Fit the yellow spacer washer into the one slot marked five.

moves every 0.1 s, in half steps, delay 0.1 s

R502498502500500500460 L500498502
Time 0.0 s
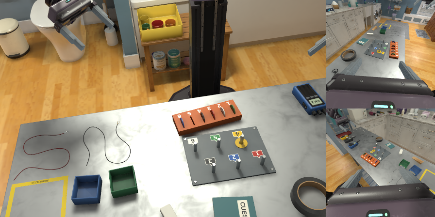C548 R445621430568556453445497416110e411587543 L598644412419547465461500592110e663622512

R508502499500502500460
R520510495502504500460
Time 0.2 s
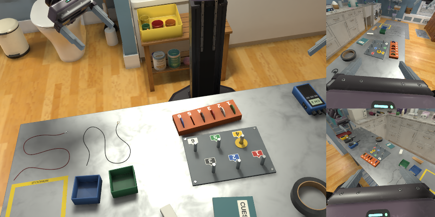C548 R445621430568556453445497417110e411587543 L597644412419547465461500592110e663622512

R537520486502508502500
R551526479502512502500
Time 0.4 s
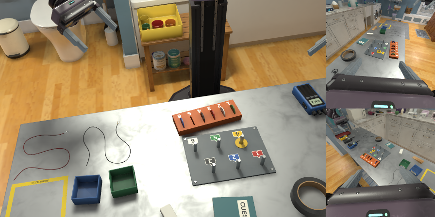C548 R450624428566557452443497418099e410588542 L597644412419547465461500592110e663622512

R564532472504516502460
R576540465506518504466
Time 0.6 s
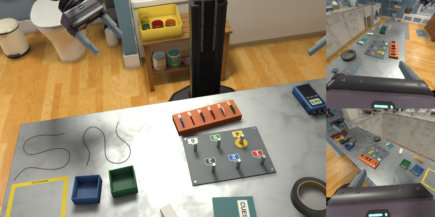C548 R456627425563559449438498422070e410590539 L597644412419547465461500592110e663622512

R580544463506520504500
R582544463504520504500
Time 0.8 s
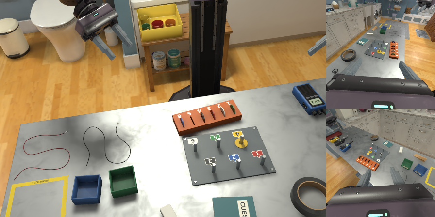C548 R463631422559560447434499425050e409592537 L598644412419547465461500592110e663622512

R580544463504520504500
R580544465506520502500
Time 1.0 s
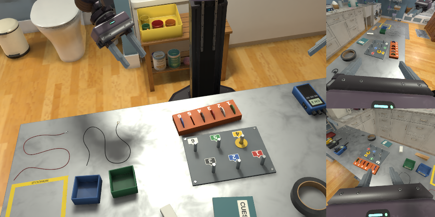C548 R472636417554562444428500430050e408596530 L598644412419547465461500592110e663622511

R580544465506520502500
R580544463506520504500
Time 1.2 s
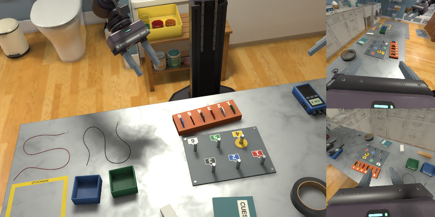C548 R484643412548564441422501437050e409609516 L598644412419547465461500592110e663622512

R582544463504520504500e538572395
R580544463504520504500
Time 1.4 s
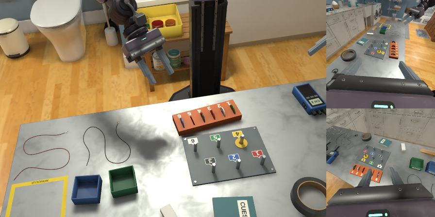C548 R490647409545566440419502442050e411613510 L598644412419547465461500592110e663622512

R580544463506520504500
R580544465506520504500 L500498504
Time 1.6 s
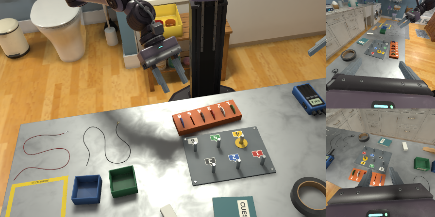C548 R499652405539568438414502448050e416620499 L598644412419547465461500592110e663622512

R580544465506522504500
R578544463504522504500
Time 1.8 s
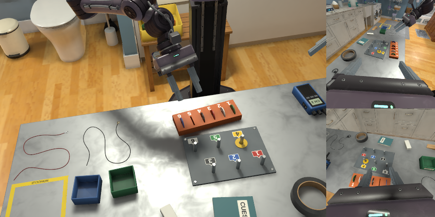C548 R511658400532571437410502457050e428628484 L598644412419547465461500592110e663622512

R578544463504520504500
R578544463506520502500
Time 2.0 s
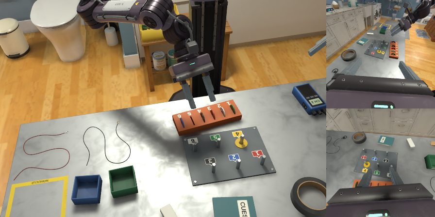C548 R518662397527572436407501462050e433629480 L598644412419547465461500592110e663622512

R578544465506520502500
R578544465506520504500
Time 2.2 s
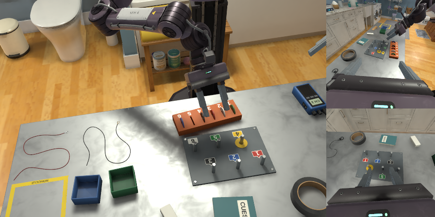C548 R527667392522574436405501469050e443632473 L598644412419547465461500592110e663622512

R572548465504518504500
R562552470504516502500
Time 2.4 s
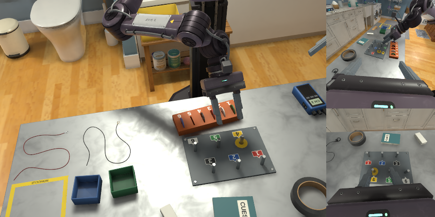C548 R536672389516575436403500476050e454633467 L598644412419547465461500592110e663622512

R541558479504512500500
R515560491500506500500
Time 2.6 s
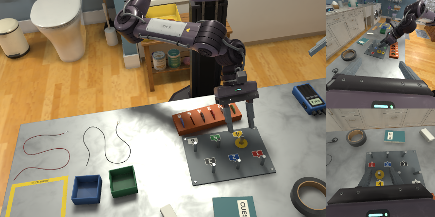C548 R544680385511577437402500482050e467635464 L598644412419547465461500592110e663622512

R498552500
R492538502
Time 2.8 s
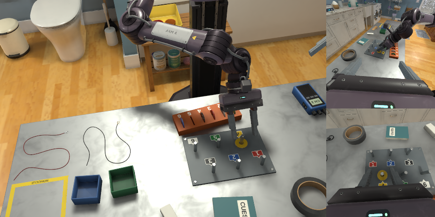C548 R544686385510577436401499483050e467636465 L598644412419547465461500592110e663622512

R494522500
hold
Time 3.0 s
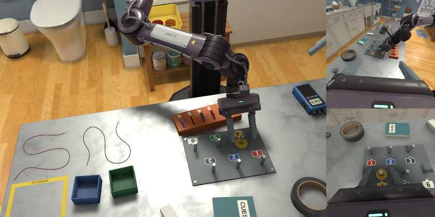C548 R544688385510576436401499483050e466637465 L598644412419547465461500592110e664622512

R498500502
hold
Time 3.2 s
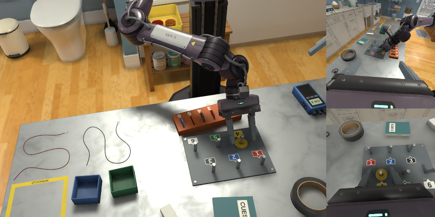C548 R544689385510576436401499483050e466637465 L598644412419547465461500592110e663622512

hold
hold
hold
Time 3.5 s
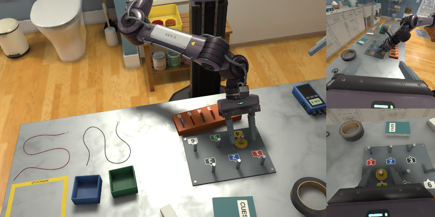C548 R544689385511576436401500483050e466637465 L598644412419547465461500592110e663622512

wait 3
R496496504
hold
hold
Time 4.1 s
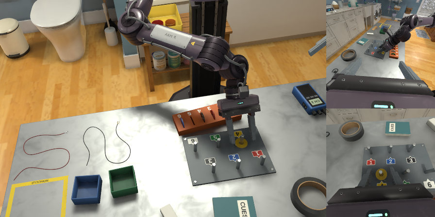C548 R544689385511576436401500483050e466637465 L598644412419547465461500592110e663622512

R498500502
R498508502
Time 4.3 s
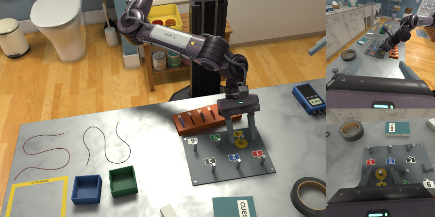C548 R544689385511576436401500483050e466637465 L598644412419547465461500592110e663622512

R496516502
R496514502
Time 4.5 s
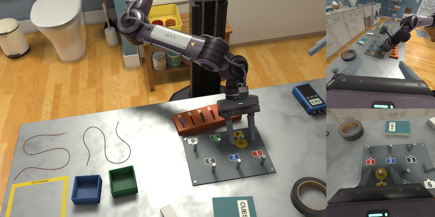C548 R544690385511576436401500483050e466637465 L598644412419547465461500592110e663622512

R496510502
hold
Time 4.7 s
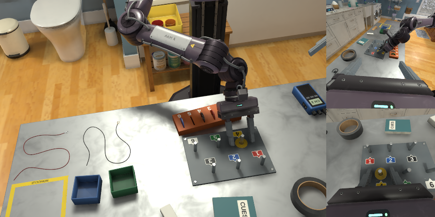C548 R543691385511576436401500483050e466638466 L598644412419547465461500592110e663622512

hold
R498498502500500500497
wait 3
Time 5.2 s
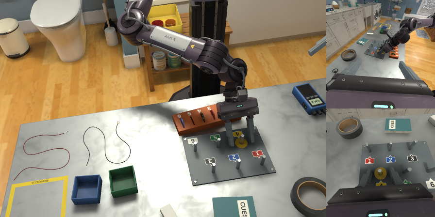C548 R543692385511576436401500483050e465638466 L598644412419547465461500592110e663622512

hold
R498498502500500500497
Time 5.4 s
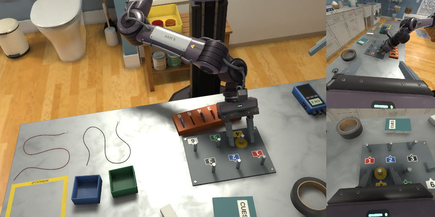C548 R543692385511576436401500483047e465638466 L598644412419547465461500592110e663622512

hold
R498498502500500500497
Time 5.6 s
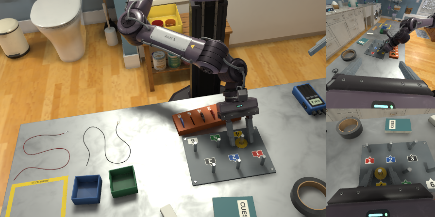C548 R543692385511576436401500483044e466638466 L598644412419547465461500592110e663622512

hold
R498498502500500498497
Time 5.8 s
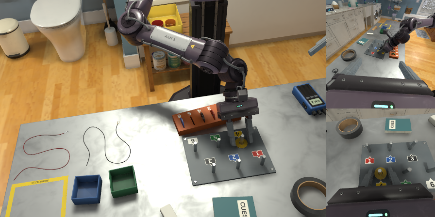C548 R543692385510577437401499483041e466638466 L598644412419547465461500592110e663622512

hold
R498500502500500500497
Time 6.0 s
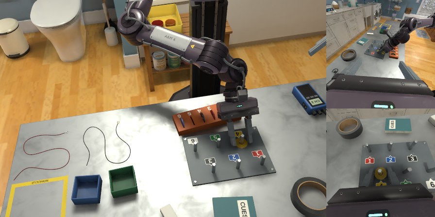C548 R543692385511577437401500483038e465638466 L598644412419547465461500592110e663622512

hold
R498498502500500500497
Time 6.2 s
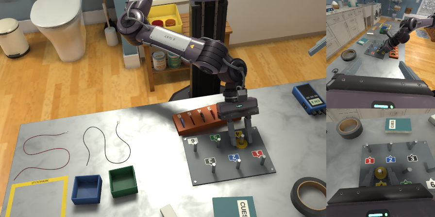C548 R543692385511577437401500483036e465638466 L598644412419547465461500592110e663622512

hold
hold
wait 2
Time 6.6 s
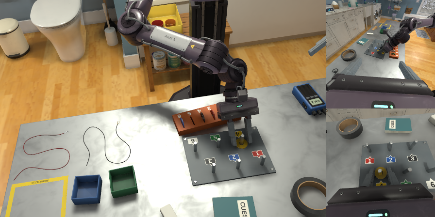C548 R543692385511577437401500483036e466638466 L598644412419547465461500592110e663622512

R498486504
R498472504
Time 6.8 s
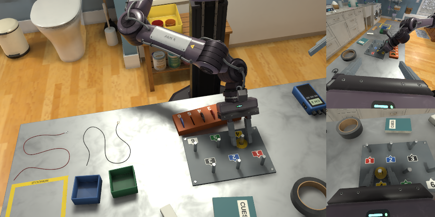C548 R543692385511577437401500483036e466638466 L598644412419547465461500592110e663622512

R498458504
R498448502
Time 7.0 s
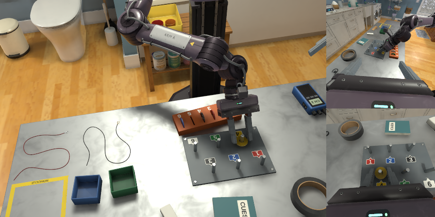C548 R543687385511577437401500483036e465637465 L598644412419547465461500592110e663622512

R498444502
R496446504502502498500
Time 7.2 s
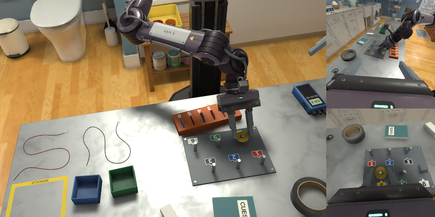C548 R543682385511576436401500483036e466636465 L598644412419547465461500592110e663622512

R489456509507510492500
R479466513513518483500
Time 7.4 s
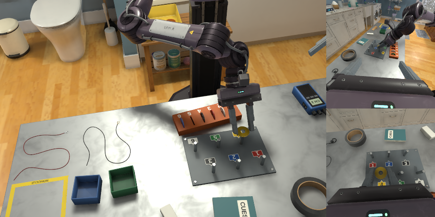C548 R543677386511577437401502485036e466635464 L598644412419547465461500592110e663622512

R473480516517520479500
R471492518517522477500
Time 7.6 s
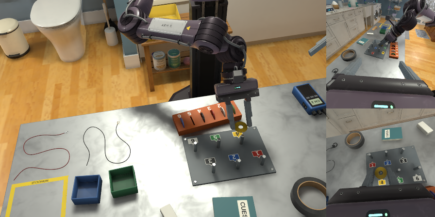C548 R540674387512580441401510492036e467635464 L598644412419547465461500592110e663622512

R471498518517522477500
R471500518517522477500
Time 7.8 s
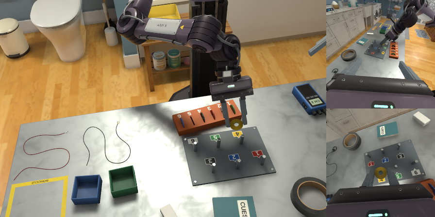C548 R537674389515582445402518502036e466636465 L598644412419547465461500592110e663622512

R471500518519522477500
R471498518519522477500e480494505
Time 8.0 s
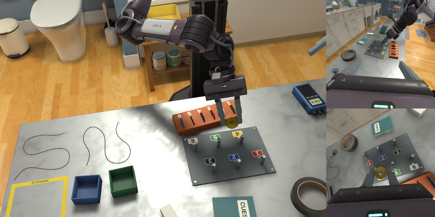C548 R534674391518585450404527511036e464637466 L598644412419547465461500592110e663622512

R473500518519522477500e474484502
R473500518519520479500e476480500
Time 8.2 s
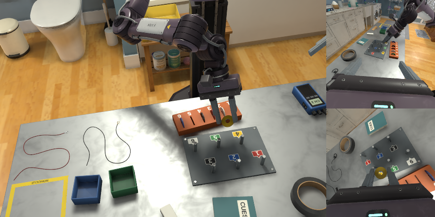C548 R531674392521586454408534522036e462637467 L598644412419547465461500592110e663622512

R473498518521520481500e478480499
R475496518523520481500e480480499
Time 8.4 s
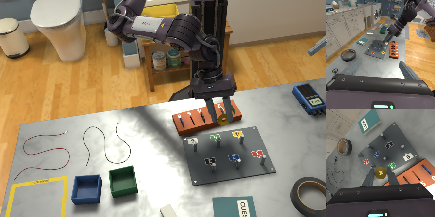C548 R528674394525588461415539534036e457634467 L598644412419547465461500592110e663622512

R475500518525522480500e482480499
R475500518525520482500e480476499
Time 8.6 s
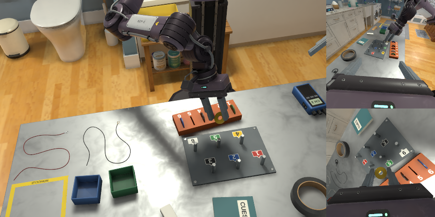C548 R525674396529590467421542545036e455632467 L598644412419547465461500592110e663622512

R475500518525520482500e480472499
R475498518525520482500e480472499
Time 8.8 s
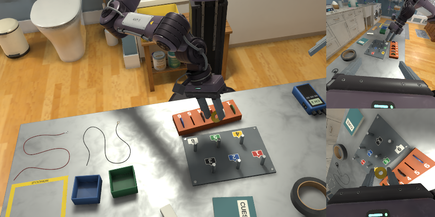C548 R523674397531591472425542552036e453631467 L598644412419547465461500592110e663622512

R477498517525518484500e484472499
R477498517527518484500e488472497
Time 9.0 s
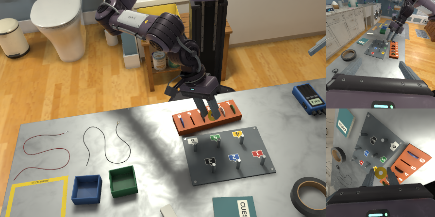C548 R521674399535591478433541562036e450628467 L598644412419547465461500592110e663622512

R477498515527518484500e490472497
R477500515527518486500e492472497
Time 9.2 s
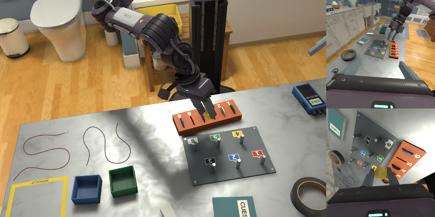C548 R518674401540591487441536572036e447623467 L598644412419547465461500592110e663622512

R479500517527516486500e496476496
R481500517529516486500e500478496
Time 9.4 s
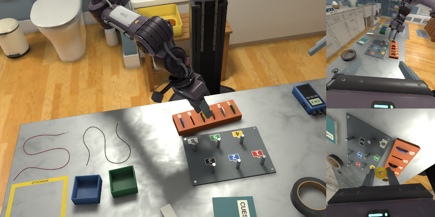C548 R516674402544590494448531580036e446621467 L598644412419547465461500592110e663622512

R481500517529516486500e500478496
R479500517529516486500e500480498
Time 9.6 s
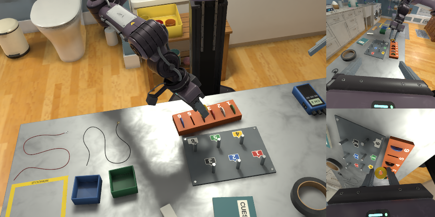C548 R514674403547588500453525584036e446620467 L598644412419547465461500592110e663622512

R479500517529518486500e502482496
R479500517529518486500e502482498
